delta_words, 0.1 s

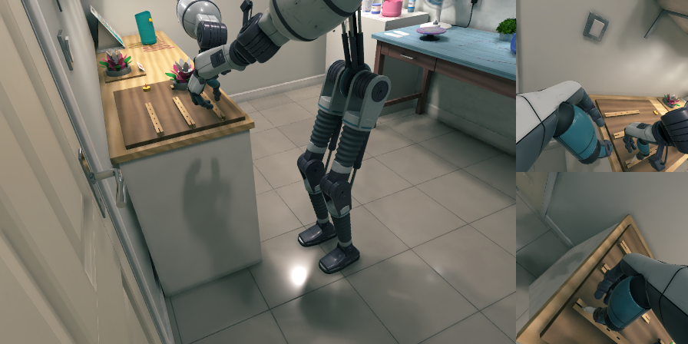R -208 496 1234, 21 84 49, -84 41 -34, 16, tips 21 40 153, 34 76 155, 9 76 154. L -148 318 995, -10 57 82, 96 -14 22, 16, tips 22 -32 153, 23 -83 155, 9 -55 92. Base. Camera 1398, -4 56 83, 100 7 0

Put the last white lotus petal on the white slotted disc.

R left 1 down 2 tipaway 0 open 1t500500500m500499500 L right 0 tipaway 0 open 1t500500500i500500501m500500500 B500500500
